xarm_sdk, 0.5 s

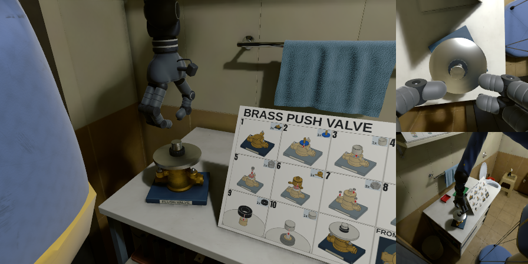R 619 25 1021, -1 0 -100, -96 28 1, 39, tips 0 -32 159, 15 30 160, -15 30 160. Camera 69 -281 1276, 84 36 -42, 37 -93 -4
arm.set_servo_cartesian([618.9, 24.5, 1021.4, 179.6, -0.4, -106.3])
arm.set_gripper_position(220)
arm.move_thumb(0.0, -31.6, 159.1)
arm.move_index(15.2, 30.3, 160.1)
arm.move_middle(-15.2, 30.3, 160.1)

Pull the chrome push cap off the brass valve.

arm.set_servo_cartesian([629.1, 22.1, 992.6, 179.7, 0.1, -70.8])
arm.move_thumb(0.0, -31.7, 159.1)
arm.move_index(15.2, 30.0, 160.0)
arm.move_middle(-15.2, 30.0, 160.0)
